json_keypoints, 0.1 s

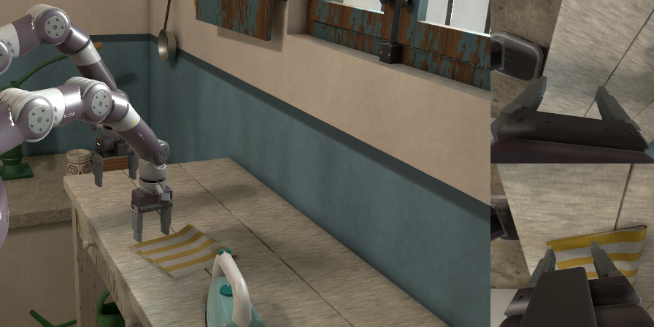R 511 77 37, -1 2 -100, 98 21 -1, 70. L 476 288 116, 1 0 -100, 98 20 1, 94. Camera 27 -1421 795, 42 84 -34, 90 -43 5
{"right": {"points": [513.0, 74.6, 156.5, 467.4, 67.8, 36.9, 555.5, 86.2, 36.1]}, "left": {"points": [475.2, 287.2, 235.8, 531.7, 299.0, 116.2, 420.0, 276.1, 115.5]}}

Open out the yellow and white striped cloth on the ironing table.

{"right": {"points": [510.4, 77.4, 137.5, 465.2, 68.6, 17.9, 553.3, 87.0, 17.1]}, "left": {"points": [475.1, 287.0, 235.8, 531.6, 298.8, 116.2, 419.9, 275.9, 115.5]}}
